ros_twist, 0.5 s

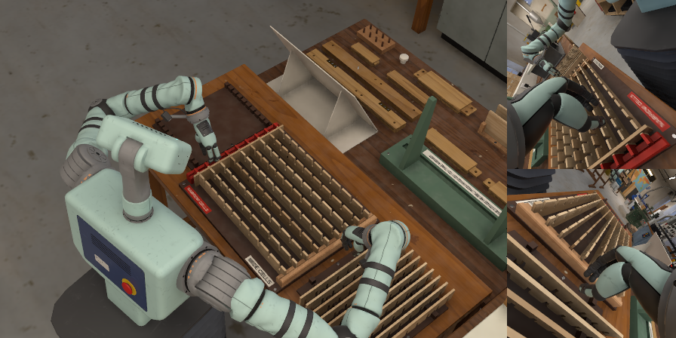R 438 -343 81, 0 0 -100, 20 98 0, 12, tips 12 27 104, 17 52 105, 4 52 105. L 382 129 152, 0 0 -100, 20 98 0, 19, tips 12 -23 105, 18 -55 105, 3 -56 105. Base. Camera -418 -753 1585, 46 41 -78, 66 -75 0

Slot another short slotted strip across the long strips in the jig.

right_twist: {linear: {x: -0.005, y: -0.023, z: -0.025}, angular: {x: 0.00, y: 0.00, z: 0.00}}
right_gripper: {position: 0.013}
right_thumb: {thumb_x: 0.000, thumb_y: 0.000, thumb_z: 0.000}
right_index: {index_x: 0.000, index_y: 0.000, index_z: 0.000}
right_middle: {middle_x: 0.000, middle_y: 0.000, middle_z: 0.000}
left_twist: {linear: {x: 0.000, y: 0.000, z: 0.000}, angular: {x: 0.00, y: 0.00, z: 0.00}}
left_gripper: {position: 0.020}
left_thumb: {thumb_x: 0.000, thumb_y: 0.000, thumb_z: 0.000}
left_index: {index_x: 0.000, index_y: 0.000, index_z: 0.000}
left_middle: {middle_x: 0.000, middle_y: 0.000, middle_z: 0.000}
cmd_vel: {linear: {x: 0.000, y: 0.000}, angular: {z: 0.000}}
